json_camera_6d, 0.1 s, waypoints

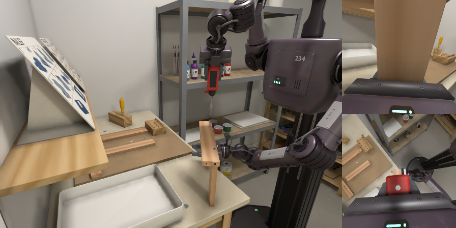R 167 -148 774, 7 71 70, 99 3 -13, 42. L 111 170 919, -99 -2 11, 11 -36 93, 59. Base. Camera 574, -1 -93 -36
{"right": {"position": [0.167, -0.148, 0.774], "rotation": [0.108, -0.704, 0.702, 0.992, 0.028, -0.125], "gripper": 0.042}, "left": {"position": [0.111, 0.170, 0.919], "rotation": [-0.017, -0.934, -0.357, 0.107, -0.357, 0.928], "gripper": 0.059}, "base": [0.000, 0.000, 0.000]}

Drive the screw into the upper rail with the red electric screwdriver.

{"right": {"position": [0.167, -0.143, 0.777], "rotation": [0.108, -0.705, 0.701, 0.992, 0.027, -0.126], "gripper": 0.032}, "left": {"position": [0.112, 0.171, 0.918], "rotation": [-0.016, -0.933, -0.360, 0.106, -0.359, 0.927], "gripper": 0.050}, "base": [0.000, 0.000, 0.000]}
